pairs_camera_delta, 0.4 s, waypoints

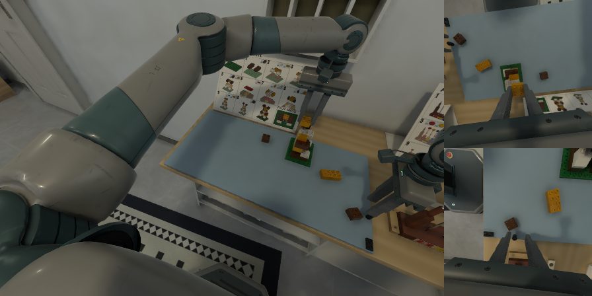R 445 168 532, 0 66 75, 49 -66 57, 39. L 293 -99 626, 0 66 75, -91 -31 27, 30. Camera 577, 0 -66 -75

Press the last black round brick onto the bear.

R: position x=+5 y=+15 z=-4 rotation rx=-0.5 ry=-3.1 rz=-3.4 | L: position x=+10 y=+7 z=-3 rotation rx=+0.0 ry=+0.8 rz=+0.3 grip=-10
